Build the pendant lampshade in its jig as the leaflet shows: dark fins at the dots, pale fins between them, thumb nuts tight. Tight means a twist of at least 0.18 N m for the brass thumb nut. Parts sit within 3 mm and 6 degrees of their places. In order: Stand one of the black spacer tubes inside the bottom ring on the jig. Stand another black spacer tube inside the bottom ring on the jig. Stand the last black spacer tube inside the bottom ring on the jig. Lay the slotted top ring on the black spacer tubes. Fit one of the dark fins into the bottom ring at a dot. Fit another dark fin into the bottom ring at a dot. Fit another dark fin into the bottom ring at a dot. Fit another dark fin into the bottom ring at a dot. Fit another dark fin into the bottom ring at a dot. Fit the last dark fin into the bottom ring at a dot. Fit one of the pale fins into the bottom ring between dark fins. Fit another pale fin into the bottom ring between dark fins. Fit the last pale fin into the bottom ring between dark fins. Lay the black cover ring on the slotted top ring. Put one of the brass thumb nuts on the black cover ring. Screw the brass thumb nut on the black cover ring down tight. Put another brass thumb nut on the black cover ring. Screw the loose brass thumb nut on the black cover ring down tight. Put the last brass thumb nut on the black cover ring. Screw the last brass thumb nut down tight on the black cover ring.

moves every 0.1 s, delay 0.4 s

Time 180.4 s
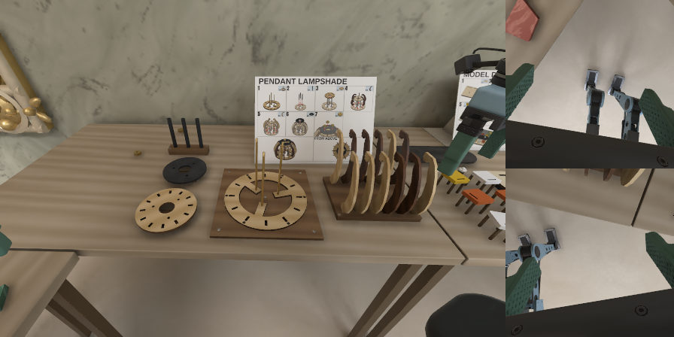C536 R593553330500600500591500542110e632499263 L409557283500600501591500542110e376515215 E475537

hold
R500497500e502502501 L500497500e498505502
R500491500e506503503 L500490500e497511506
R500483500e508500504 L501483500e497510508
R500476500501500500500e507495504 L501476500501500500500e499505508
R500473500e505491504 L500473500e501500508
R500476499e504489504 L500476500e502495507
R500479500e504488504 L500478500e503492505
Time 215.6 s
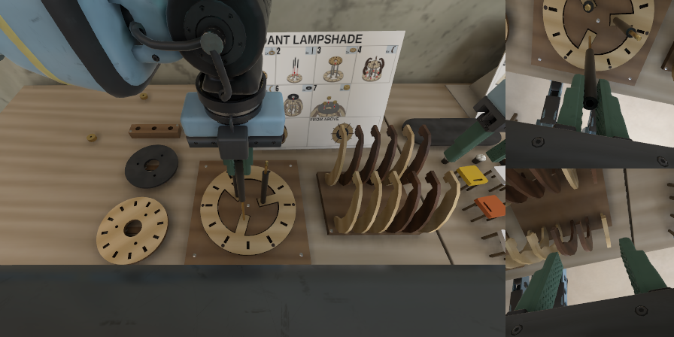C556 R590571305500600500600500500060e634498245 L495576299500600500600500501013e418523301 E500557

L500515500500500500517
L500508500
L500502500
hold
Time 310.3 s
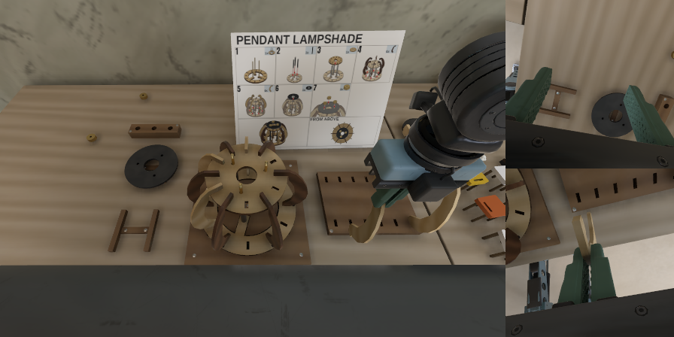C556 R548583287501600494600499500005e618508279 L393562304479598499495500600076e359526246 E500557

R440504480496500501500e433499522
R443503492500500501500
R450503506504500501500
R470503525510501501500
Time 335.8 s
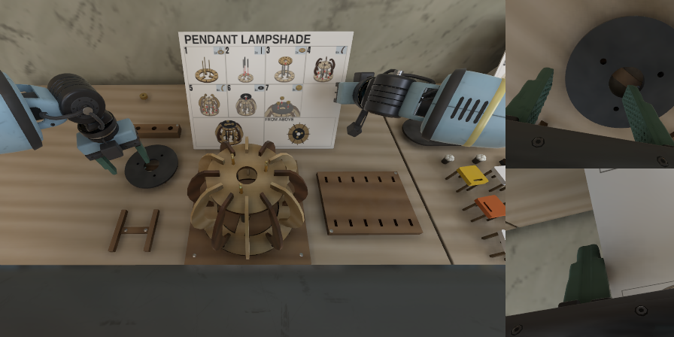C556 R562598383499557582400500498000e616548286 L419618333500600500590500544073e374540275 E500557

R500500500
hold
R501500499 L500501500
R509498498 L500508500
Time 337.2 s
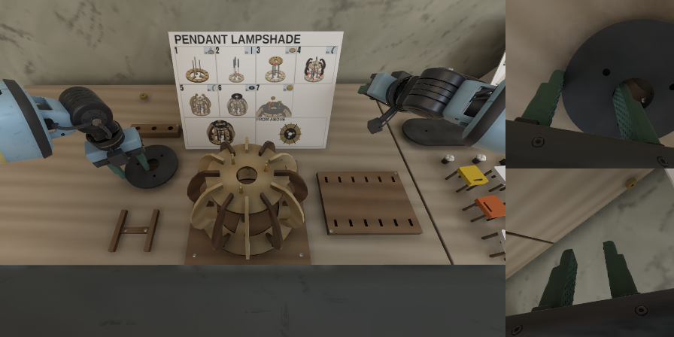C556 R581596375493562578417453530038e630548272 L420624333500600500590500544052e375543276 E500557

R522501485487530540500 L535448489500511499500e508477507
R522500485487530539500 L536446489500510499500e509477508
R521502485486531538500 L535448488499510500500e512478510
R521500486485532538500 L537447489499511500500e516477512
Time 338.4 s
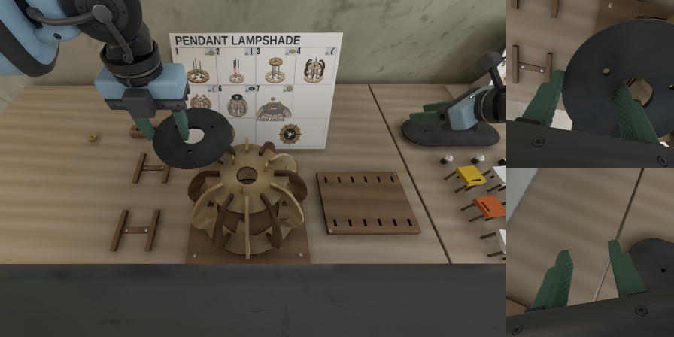C556 R607597358471573562588495547038e642546250 L468574317500600500600500494052e396519291 E500557

L510509496500503499500
L503506499
hold
hold
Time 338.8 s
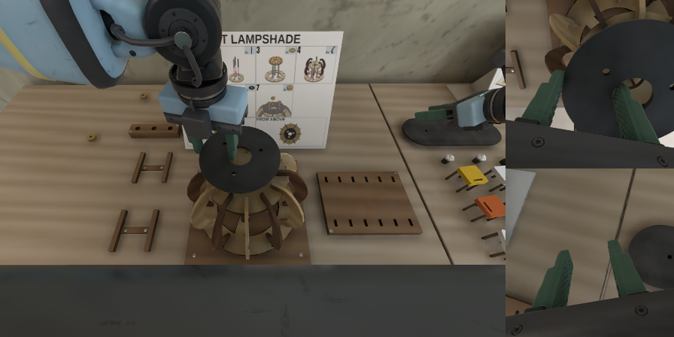C556 R608596357470573561590500544038e642546249 L485577311500600500597500476052e410519298 E500557

R500500499
hold
R500500500 L500501500
L500503500500500501500
L500504500
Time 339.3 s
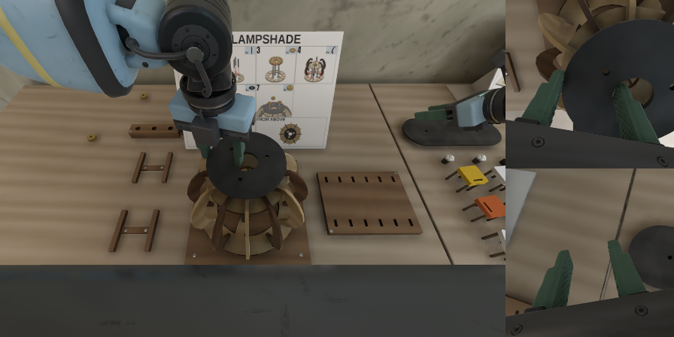C556 R608596357470573561590500544038e642546249 L486579311501600500597499475052e410520298 E500557

L500503500500499501500
L500504499500499500500
L500505499
L500506500
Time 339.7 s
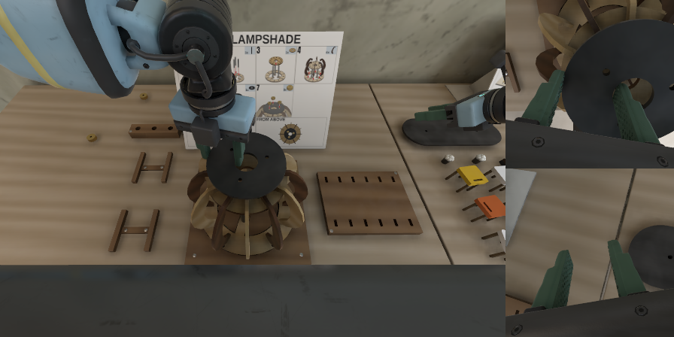C556 R608596357470573561590500544038e642546249 L486580311500600500597500475052e411520298 E500557

L500505500
L500505500
L500506500
L500506500
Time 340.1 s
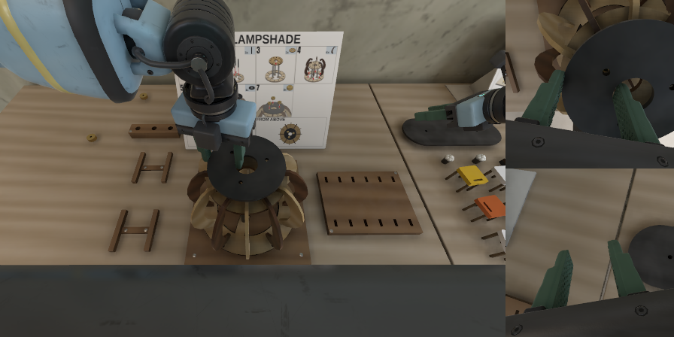C556 R608596357470573561590500544038e642546249 L486582311499600500597501476052e411521299 E500557

L500504500
hold
hold
hold
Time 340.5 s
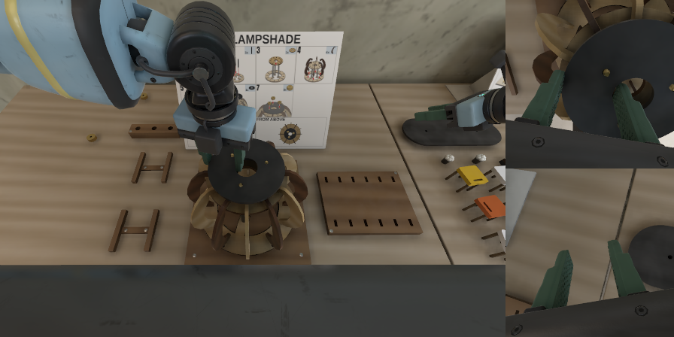C556 R608596357470573561590500544038e642546249 L486585311499600500597501476052e411523299 E500557

L500500500
L501502500500500500516
hold
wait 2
L499498500
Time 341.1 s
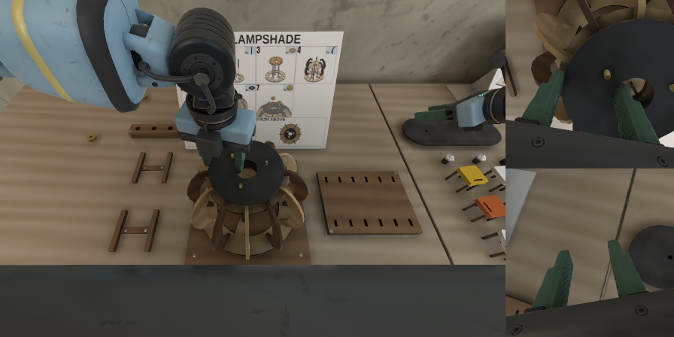C556 R608596357470573561590500544038e642546249 L486585311499600500597501476052e411523299 E500557

L499491500
L498483500500499500474
L488478499500491500500
L474478498500480500500e476485488
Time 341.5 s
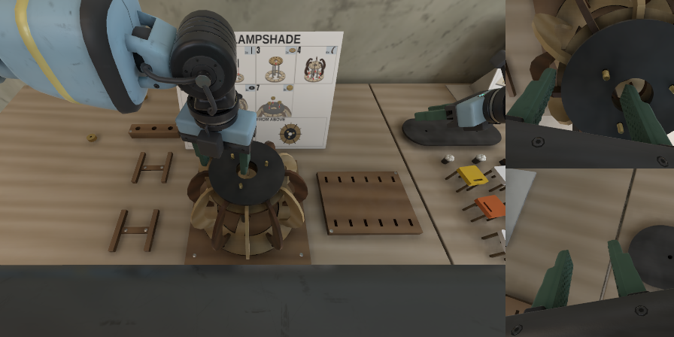C556 R608596357470573561590500544038e642546249 L486586311499600500597501476068e411523299 E500557

L458484496500468500500e462486479
L447492496500459500500
L441496495500455501500
L441496495500455501500
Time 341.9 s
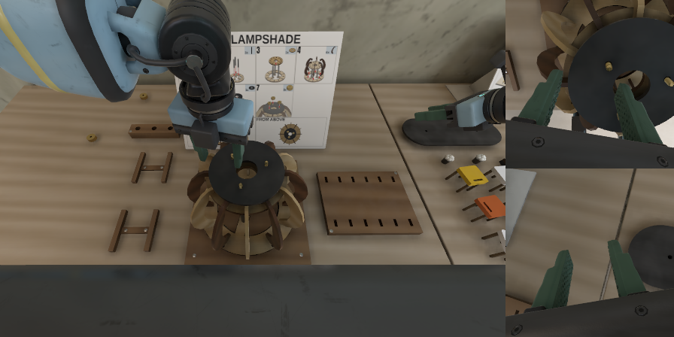C556 R608596357470573561590500544038e642546249 L482578311500600500599500486042e405518296 E500557

L442496495500456501500e455503461
L442496495500456500500e460504458
L442495495500455500500e463507456
L442496495500455501500e467511456
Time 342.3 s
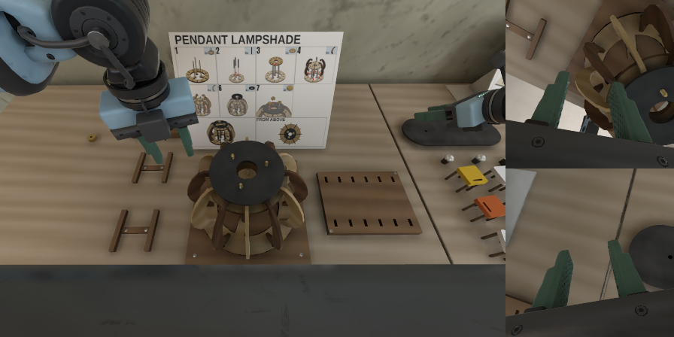C556 R608596357470573561590500544038e642546249 L459575309500600500589500546042e384518282 E500557

L443496495500456501500e472511456
L444497495499457501500
L451496496500463501500
L460498497500469501500
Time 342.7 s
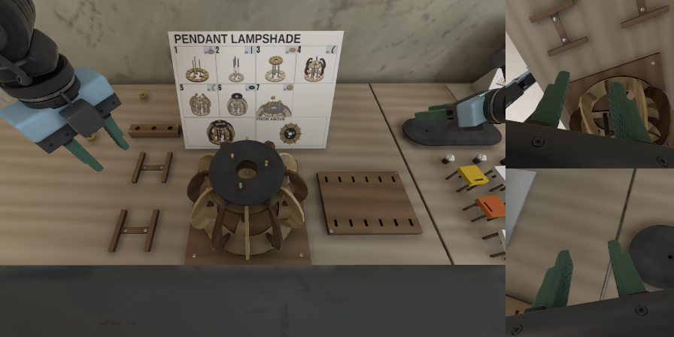C556 R608596357470573561590500544038e642546249 L434572306501600500539499592042e367521262 E500557

L474498498500479501500
L485498499500489501500
L494499500500496500500
hold
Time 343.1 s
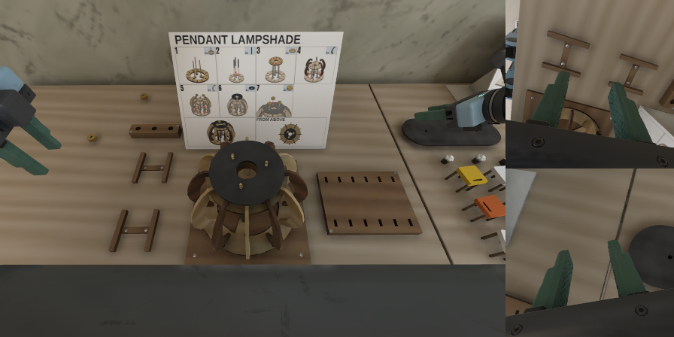C556 R608596357470573561590500544038e642546249 L411571304501600500479500598042e359527246 E500557

hold
hold
B504500503
B516500511
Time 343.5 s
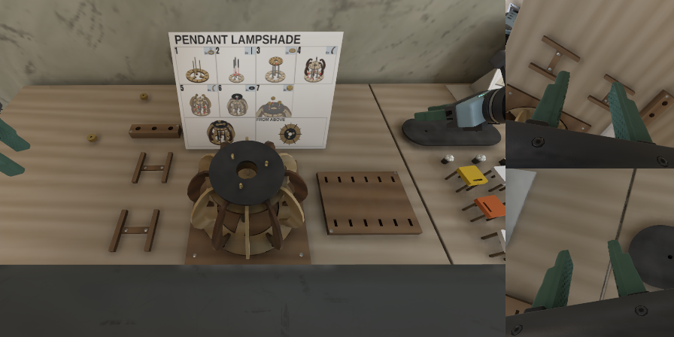C556 R608596357470573561590500544038e642546249 L405571303501600500464500593042e358528243 E500557

B532501522
B545502531
B550503534
B546502531
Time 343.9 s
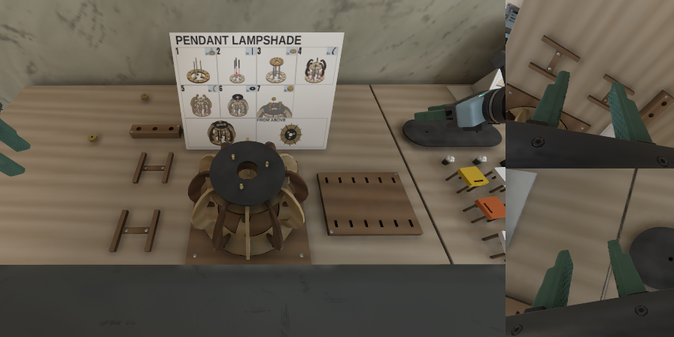C556 R608596358470573562590500544038e642546251 L405571304500600500464500593042e358528245 E500557

B535501523
B518501513
hold
hold
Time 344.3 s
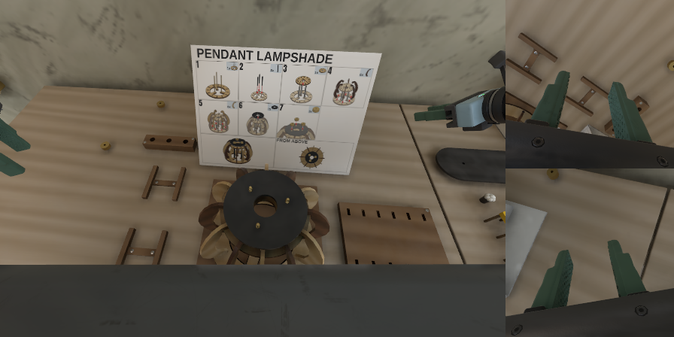C557 R608597357470573561590500544038e642546248 L405571303501600500464501593042e358528242 E500557

hold
hold
hold
hold
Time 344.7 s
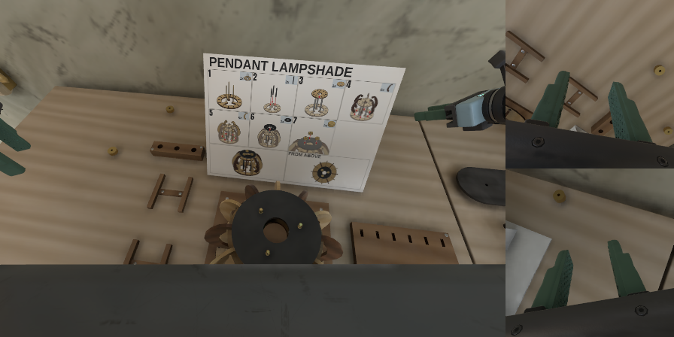C556 R608596357470573561590500544038e642546250 L405571303501600500464500593042e358528244 E500557

hold
hold
hold
R495503506500499500500
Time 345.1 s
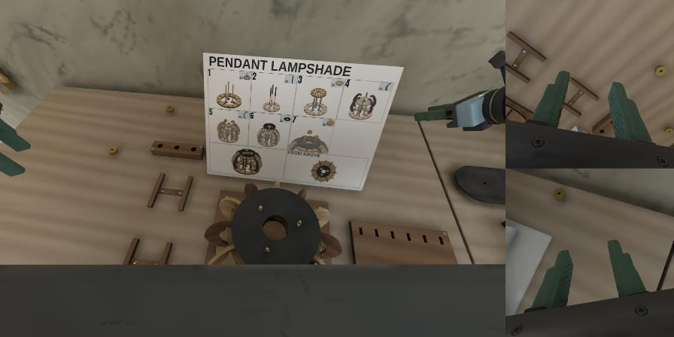C556 R608596357470573561590500544038e642546249 L405571303501600500464500593042e358528243 E500557

R488506511500498500500
R480510519500497500500
R474514526500496500500
R468518532500495500500
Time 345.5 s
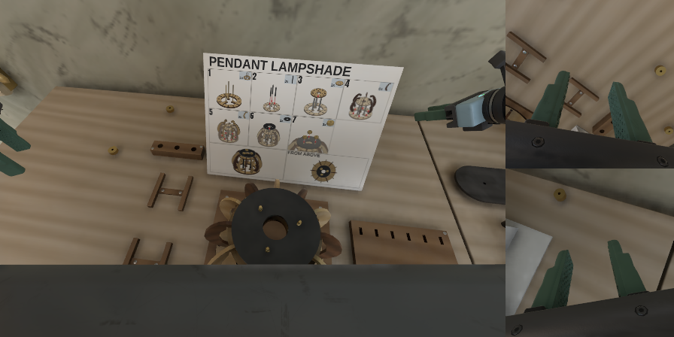C556 R607597358469573561589500545038e642546250 L405571303501600500464500593042e358528243 E500557

R466519535500494500500
R466521535500495500500
R468523532500496500500
R475524525
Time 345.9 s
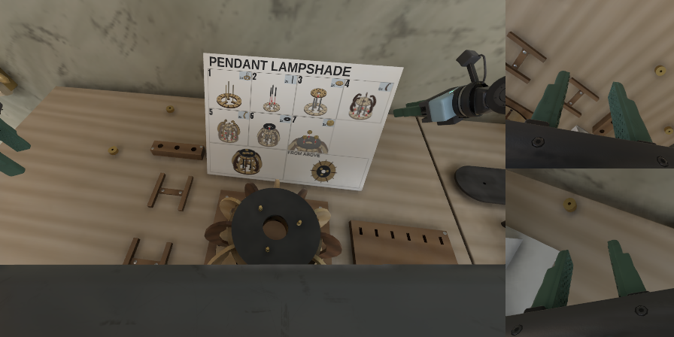C556 R596603369465573559586500550038e635552263 L405571303500600500464500593042e358528243 E500557

R483523517501499499500e479510519
R490518510e486506512
R494509506
R497505502
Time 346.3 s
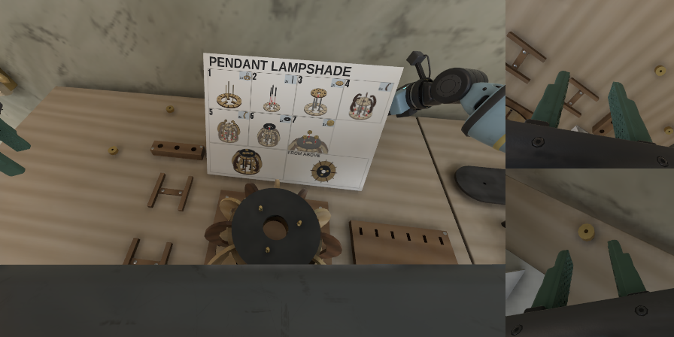C556 R583613383461573556583501556038e622560278 L405571303500600500464500593042e358528243 E500557

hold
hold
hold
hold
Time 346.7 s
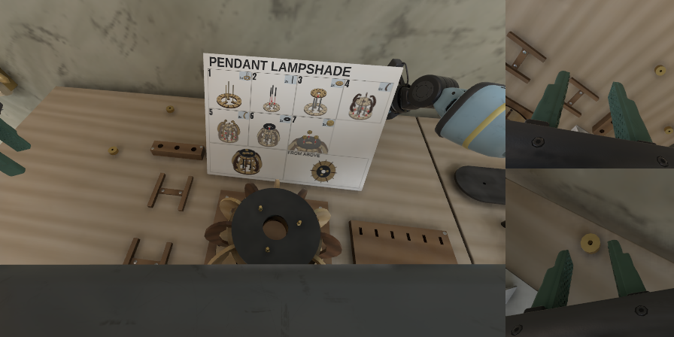C556 R579618386462573556583500556038e617562281 L405571303501600500464500593042e358528243 E500557

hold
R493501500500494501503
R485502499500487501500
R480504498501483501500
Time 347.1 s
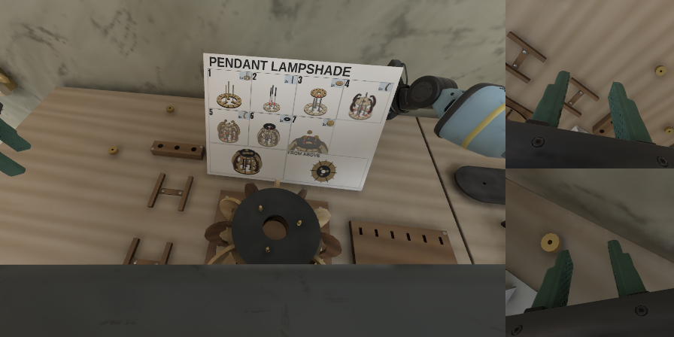C556 R579618386462573557583500556038e618562281 L405571303501600500464500593042e358528243 E500557

R478505498501482501500
R479509499501485501500
R483512502502490501500
R488515504501495501500
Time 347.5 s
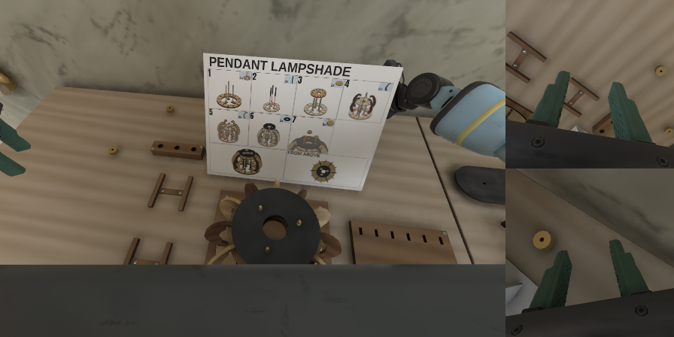C556 R574619385452572550572500569041e614564283 L405571303501600500464500593042e358528243 E500557

R492515505
R495512505
R496510503500500500460
hold
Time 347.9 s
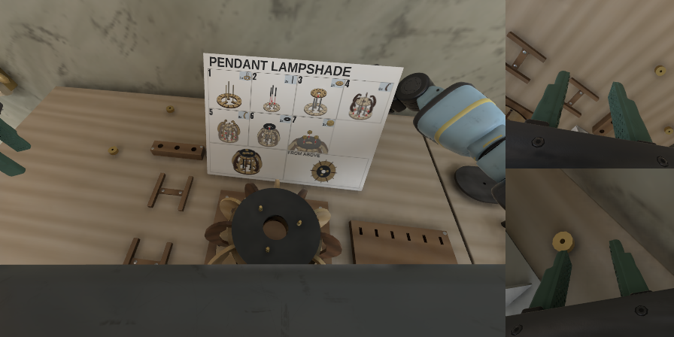C556 R566624386443571542560500580041e605568288 L405571303501600500464500593042e358528243 E500557

R499502500
hold
hold
hold
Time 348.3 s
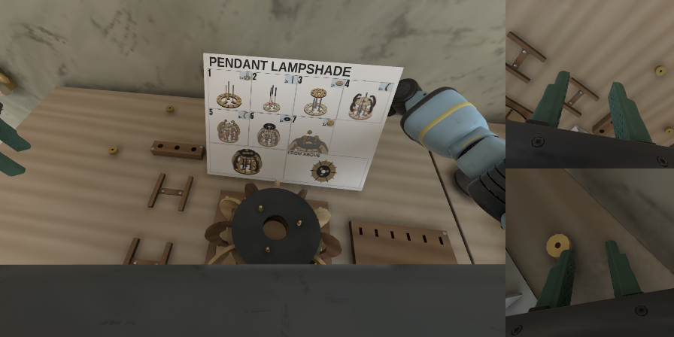C556 R564628387443570542559501580019e601570289 L405571303501600500464500593042e358528243 E500557

R501499500
R503492499
R507485497500501500500
R521484493500504500500
R536488488500506500500e533490482
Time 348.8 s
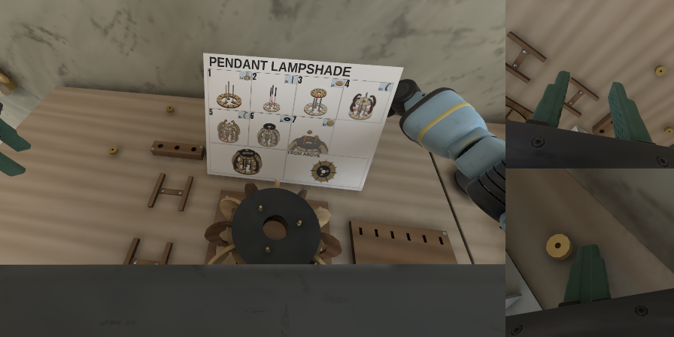C556 R564628387443570542560501580000e601570289 L405571303501600500464500593042e358528243 E500557

R544490484500508500500
R546491480500509500500
R543494472499512499500
R537496464499515499500
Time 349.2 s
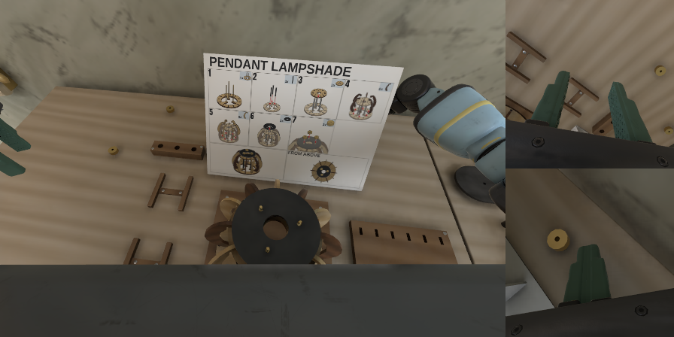C556 R573622384446571545564500577000e611567284 L405571303501600500464500593042e358528243 E500557

R530498456499517500500
R525500452499518500500
R521501451500518501500
R519502453501518501500
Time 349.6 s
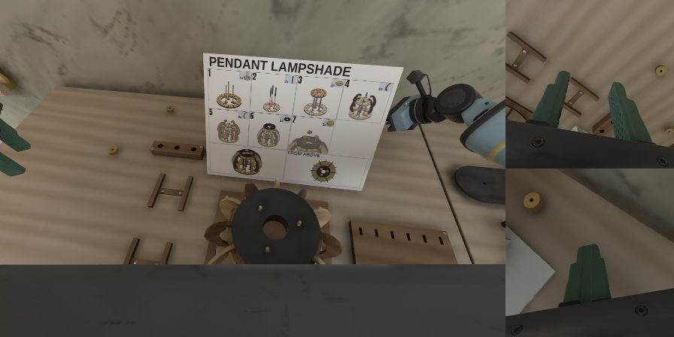C556 R592619372456572554577500564000e629562268 L405571303501600500464500593042e358528243 E500557

R516508460501514501500
R512514468500509502500
R507515480500505501500
R503511490
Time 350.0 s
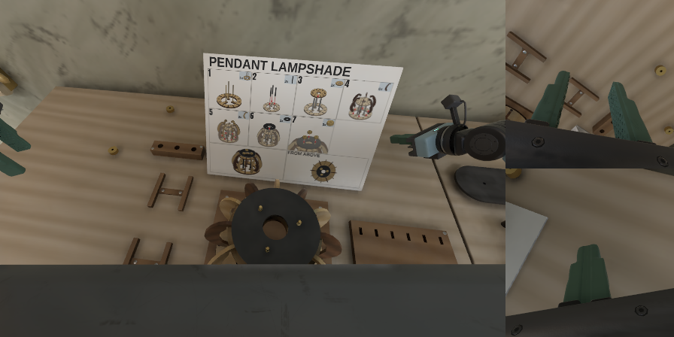C556 R603620351473571565592499540000e642553247 L405571303501600500464500593042e358528243 E500557

R501506497
hold
hold
hold
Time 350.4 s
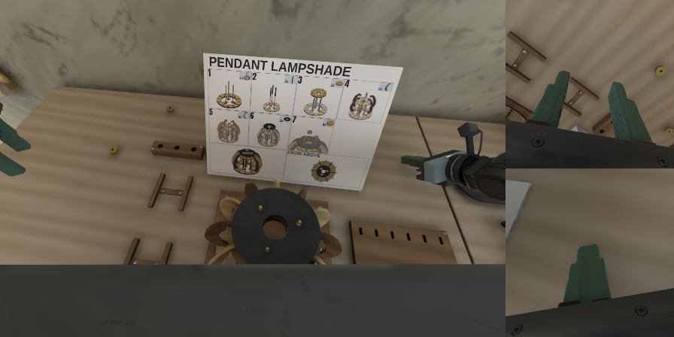C556 R607625341478571567595500531000e644551240 L405571303501600500464500593042e358528243 E500557

R497496509500496500540
R494493518500491500500
R490491524500488500500
R488489528500487500500
R486488532501485500500
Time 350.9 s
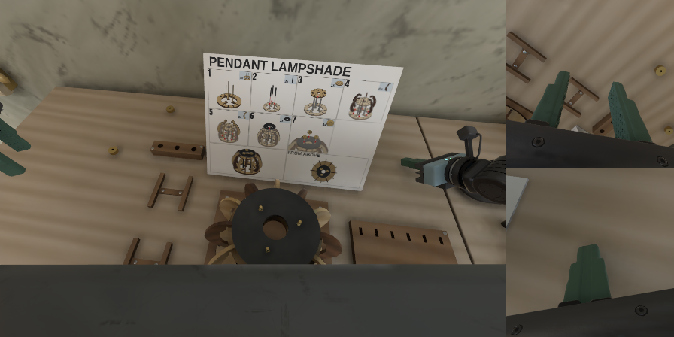C556 R607626341478571567595500532000e644552241 L405571303501600500464500593042e358528244 E500557

R479489540501480500500e480524536
R472492547500476500500
R468495545501477501500
R468494540502480501500
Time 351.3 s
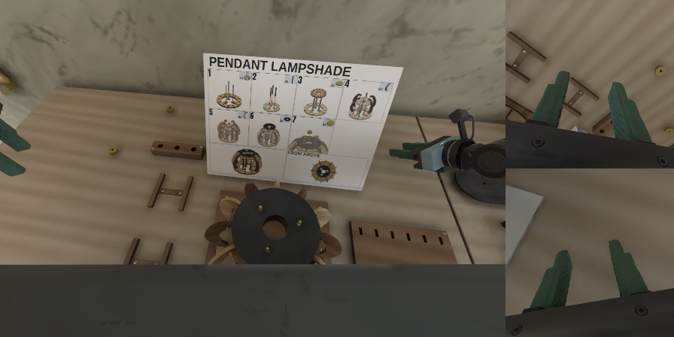C556 R602621353465571562587500549040e640555251 L405571303500600500464500593042e358528243 E500557

R464497530502482501500
R458500522502485501500
R457504514501489500500
R459505509501492500500
